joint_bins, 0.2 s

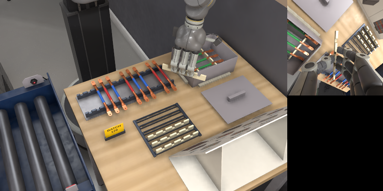R joints -22 38 -4 103 -24 44 68, 603 142 975, 9 -15 -98, 64 -75 17, 0, tips 0 -12 175, 30 12 178, 0 12 177, -30 12 178. Torso joints 862. Base. Camera 1222 -352 1714, -58 30 -75, 47 88 -1

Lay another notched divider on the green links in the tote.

103 125 120 125 136 152 185 0 128 128 128 128 128 128 128 128 128 128 128 128 127 128 128 128
